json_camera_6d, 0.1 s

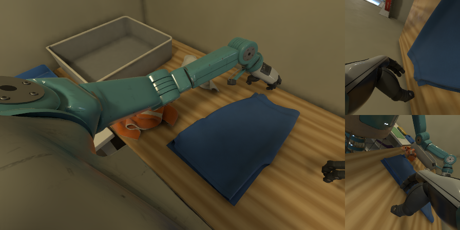R 425 173 371, 0 58 81, -83 -46 33, 55, tips 15 12 124, 21 82 125, 4 82 125. L 352 -124 615, 27 15 95, -91 -27 30, 56, tips 15 -11 124, 21 -83 126, 4 -82 125. Base. Head 43 55. Camera 526, 0 -58 -81
{"right": {"position": [0.425, 0.173, 0.371], "rotation": [-0.560, 0.675, -0.481, -0.829, -0.455, 0.326], "gripper": 0.055, "thumb": [0.015, 0.012, 0.124], "index": [0.021, 0.082, 0.125], "middle": [0.004, 0.082, 0.125]}, "left": {"position": [0.352, -0.124, 0.615], "rotation": [-0.306, 0.950, -0.064, -0.914, -0.274, 0.299], "gripper": 0.056, "thumb": [0.015, -0.011, 0.124], "index": [0.021, -0.083, 0.126], "middle": [0.004, -0.082, 0.125]}, "base": [0.000, 0.000, 0.000], "head": [0.750, 0.951]}

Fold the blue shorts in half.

{"right": {"position": [0.425, 0.173, 0.371], "rotation": [-0.560, 0.675, -0.481, -0.829, -0.456, 0.326], "gripper": 0.056, "thumb": [0.015, 0.011, 0.124], "index": [0.021, 0.082, 0.125], "middle": [0.004, 0.082, 0.125]}, "left": {"position": [0.357, -0.120, 0.612], "rotation": [-0.315, 0.947, -0.061, -0.909, -0.283, 0.304], "gripper": 0.057, "thumb": [0.015, -0.011, 0.125], "index": [0.021, -0.083, 0.126], "middle": [0.004, -0.083, 0.126]}, "base": [0.001, -0.003, 0.012], "head": [0.749, 0.951]}
